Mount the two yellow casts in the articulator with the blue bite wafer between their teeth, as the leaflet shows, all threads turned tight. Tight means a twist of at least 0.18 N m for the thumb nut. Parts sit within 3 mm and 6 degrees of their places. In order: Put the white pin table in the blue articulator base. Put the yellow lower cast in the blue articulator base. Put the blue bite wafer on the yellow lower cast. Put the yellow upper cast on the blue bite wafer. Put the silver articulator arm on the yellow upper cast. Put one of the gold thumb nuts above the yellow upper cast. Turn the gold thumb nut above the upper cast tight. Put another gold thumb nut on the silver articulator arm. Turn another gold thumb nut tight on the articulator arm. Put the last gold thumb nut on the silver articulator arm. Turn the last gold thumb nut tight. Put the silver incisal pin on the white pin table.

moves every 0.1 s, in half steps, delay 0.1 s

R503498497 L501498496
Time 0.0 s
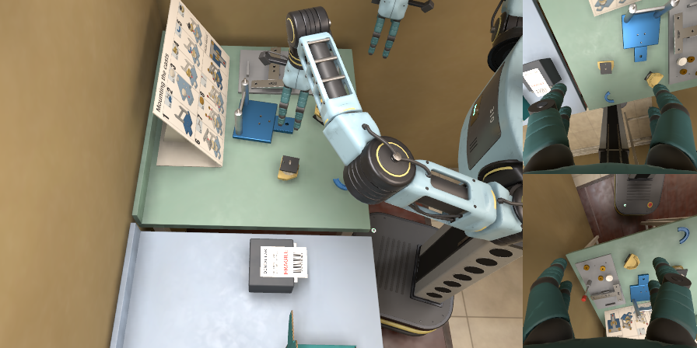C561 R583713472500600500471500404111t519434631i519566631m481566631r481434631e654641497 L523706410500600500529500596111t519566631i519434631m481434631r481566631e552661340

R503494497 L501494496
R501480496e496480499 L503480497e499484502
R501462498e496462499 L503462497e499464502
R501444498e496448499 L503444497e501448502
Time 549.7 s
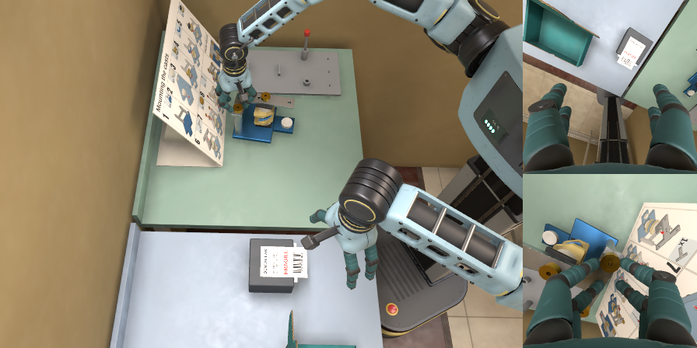C561 R486748442500600500405500468023t518481631i519520631m481516631r481484631e547645445 L538688317500600500456500590111t519566631i519434631m481434631r481566631e607643284

Rt500511496i500483494m500487494r500513494
Ri500482494
Rt500510497m500495498r500505498
hold
Rt500508498i500486496m500497499r500503499
R502498499500498500500t500503499i500496499m500499500r500501500
R502498499500496500500t500499500i500501500m500501500r500499500e501508504
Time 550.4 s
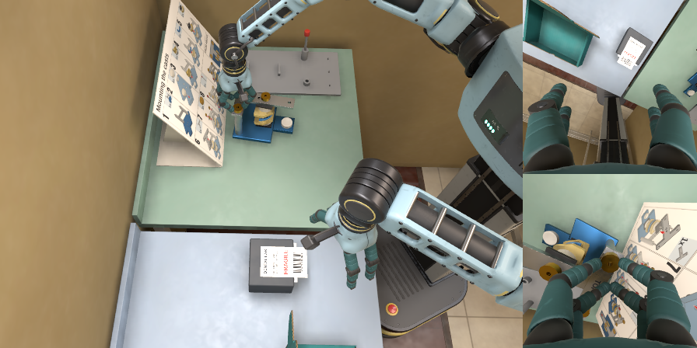C561 R486748442500600500405500468020t518482631i519519631m481506627r481494627e547645445 L538688317500600500456500590111t519566631i519434631m481434631r481566631e607643284

R502498499500488500500t500497500i500503500m500503500r500497500
R501498498502484501500t500495500i500505500m500505500r500495500
R501498498502480501500
R501498496499482502500t500499500m500506501r500494501
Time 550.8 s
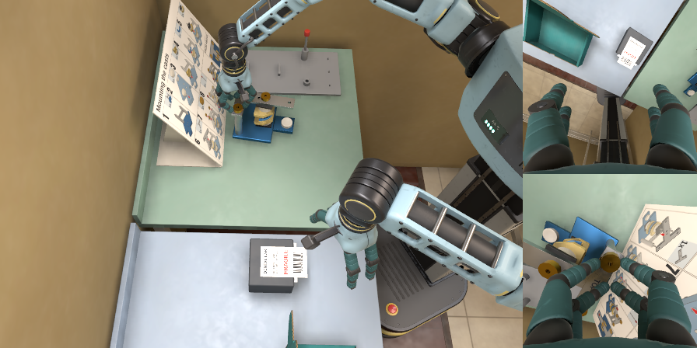C561 R486748441500600500408500461027t518478631i519522631m481510627r481490627e547646446 L539688317500600500456500590111t519566631i519434631m481434631r481566631e607643284

R502498499499486502500t500499500i500500499m500509502r500491502
Rm500510503r500490503
R502498499500498500500i500499500m500509503r500491503
Ri500500501
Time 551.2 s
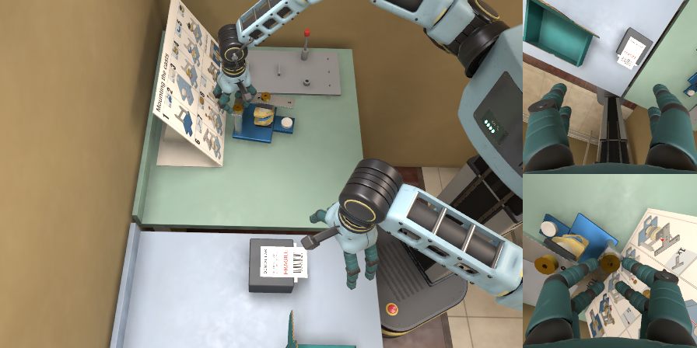C561 R486748441499600500411499454030t518477631i519523631m481519629r481481629e547646447 L539688317500600500456500590111t519566631i519434631m481434631r481566631e607643284

Rm500504501r500496501
R504496499
R504496499
Rt500504500i500494499m500496500r500504500
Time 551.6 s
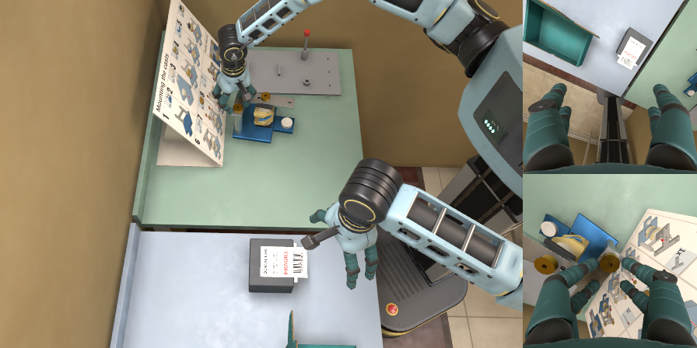C561 R486748441500600500411500454030t518477631i519524632m481523631r481477631e547646447 L538688317500600500456500590111t519566631i519434631m481434631r481566631e607643284

R504498499500504500500
R504498499500508500500t500504500i500494499
R506496502500516500500t500504500i500499500m500496500r500504500
R508496502500522500500t500499500m500496500r500504500
